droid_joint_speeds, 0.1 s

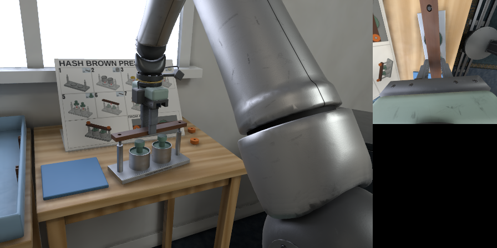R joints -4 37 -12 88 8 56 68, 612 -45 129, 0 0 -100, -98 -19 0, 29. Torso joints 473. Base. Camera -62 213 421, 82 -46 -36, -46 -88 8

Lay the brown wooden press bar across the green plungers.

[0.00, 0.04, 0.01, 0.01, 0.01, -0.05, -0.01, 0.83, 0.000, 0.000, 0.000, 0.00]
